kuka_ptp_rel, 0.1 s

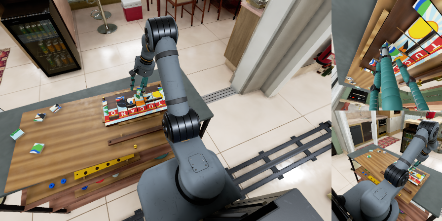R joints 1 5 43 92 12 55 -22, 639 45 87, 5 33 -94, -30 -90 -33, 58. Torso joints 824. Base. Camera 6 140 767, 52 -22 -82, -39 -92 0

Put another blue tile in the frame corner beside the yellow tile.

PTP_REL {A1 2.40, A2 -0.56, A3 2.60, A4 -5.00, A5 -1.97, A6 3.96, A7 -4.80}
GRIP(50.8)
